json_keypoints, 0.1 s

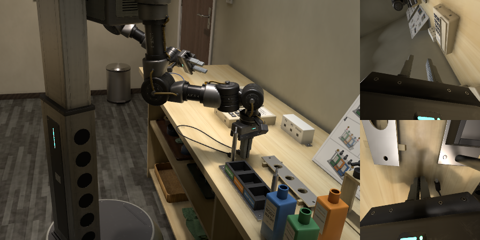R 267 -530 13, 0 0 -100, -99 12 0, 5. L 506 -62 170, 7 -100 -4, 57 7 -82, 34. Base. Camera -656 -1218 615, 61 68 -40, 76 -65 5
{"right": {"points": [267.2, -530.6, 132.9, 279.2, -531.8, 12.9, 254.6, -528.8, 13.0]}, "left": {"points": [497.5, 58.0, 174.0, 521.1, -59.8, 147.7, 490.5, -63.5, 191.7]}, "base": [0.0, 0.0, 0.000]}

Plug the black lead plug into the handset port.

{"right": {"points": [267.7, -529.4, 139.4, 277.4, -530.6, 19.4, 257.6, -528.1, 19.4]}, "left": {"points": [497.5, 58.0, 174.0, 521.1, -59.8, 147.8, 490.5, -63.5, 191.7]}}
